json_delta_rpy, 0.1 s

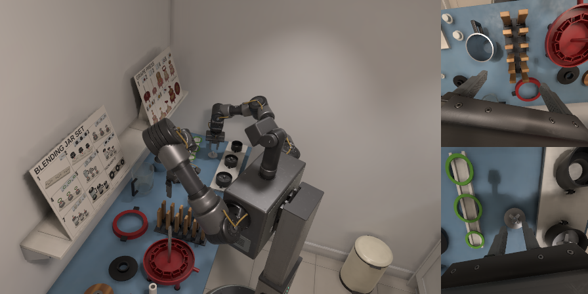R 587 -487 81, 10 -14 -99, -83 -56 0, 32. L 410 80 271, 0 0 -100, 0 100 0, 110. Base. Camera -281 976 1364, 39 -70 -60, -83 -55 10

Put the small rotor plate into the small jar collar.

{"right": {"position": {"x": 0.9, "y": -0.8, "z": -8.2}}}
